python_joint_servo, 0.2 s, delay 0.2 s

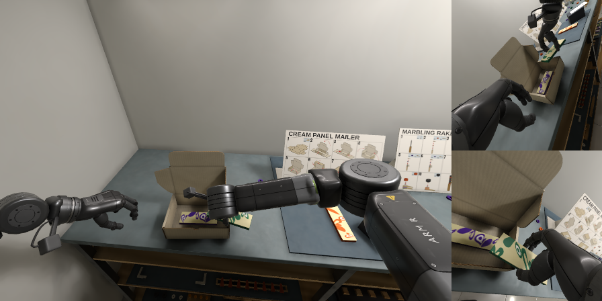R joints 84 15 -101 106 47 -94 114, 442 -11 126, -1 0 -100, 94 -33 -1, 45, tips 15 17 124, 24 77 125, 6 77 125, -10 42 56, -22 41 51. L joints 20 89 -33 121 -80 32 157, 384 300 181, 15 -14 -98, -70 69 -21, 25, tips 15 -27 124, 24 -67 125, 6 -66 125, -10 -40 66, -22 -39 60. Torso joints 380. Base. Head 0 35. Camera 80 3 649, 82 0 -57, 0 -100 0
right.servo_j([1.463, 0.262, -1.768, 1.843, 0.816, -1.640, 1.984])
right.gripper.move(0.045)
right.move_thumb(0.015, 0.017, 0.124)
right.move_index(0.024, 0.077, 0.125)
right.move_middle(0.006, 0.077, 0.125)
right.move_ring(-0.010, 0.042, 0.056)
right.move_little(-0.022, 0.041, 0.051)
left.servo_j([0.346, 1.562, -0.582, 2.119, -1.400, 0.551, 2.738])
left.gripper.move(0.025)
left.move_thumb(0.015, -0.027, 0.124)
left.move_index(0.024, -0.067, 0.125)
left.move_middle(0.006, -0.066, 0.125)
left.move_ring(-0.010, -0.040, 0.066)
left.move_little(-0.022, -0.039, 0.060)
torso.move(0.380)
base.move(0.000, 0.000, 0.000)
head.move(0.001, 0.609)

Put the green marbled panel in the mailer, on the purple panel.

right.servo_j([1.474, 0.045, -1.780, 1.626, 0.810, -1.449, 1.751])
right.gripper.move(0.031)
right.move_thumb(0.017, 0.043, 0.118)
right.move_index(0.023, 0.063, 0.122)
right.move_middle(0.006, 0.064, 0.121)
right.move_ring(-0.011, 0.042, 0.056)
right.move_little(-0.021, 0.040, 0.051)
left.servo_j([0.348, 1.562, -0.580, 2.121, -1.401, 0.553, 2.742])
left.move_middle(0.006, -0.067, 0.126)
left.move_ring(-0.010, -0.041, 0.066)
left.move_little(-0.021, -0.039, 0.059)
torso.move(0.379)
